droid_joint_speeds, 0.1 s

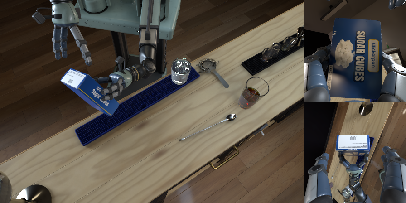R joints -22 128 256 -3 -92 137, 681 76 353, 57 18 -80, -31 -86 -41, 126, tips 0 -75 146, 12 74 147, -12 74 147. L joints 10 92 68 120 -47 -47, 718 127 243, 76 -51 39, -36 -84 -41, 106, tips 0 64 145, 12 -59 147, -12 -59 147. Torso joints 671. Camera 1044 407 871, -46 -12 -88, -23 97 -1

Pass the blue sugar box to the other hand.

[0.00, 0.00, 0.000, 0.00, 0.00, 0.00, 0.00, 0.000, 0.000, 0.000, 0.000, 0.000, 0.000, 0.000, 0.000, 0.000, 0.00, 0.00, 0.000, 0.00, 0.00, 0.00, 0.27, 0.000, 0.000, 0.000, 0.000, 0.000, 0.000, 0.000, 0.000, 0.000, 0.000]
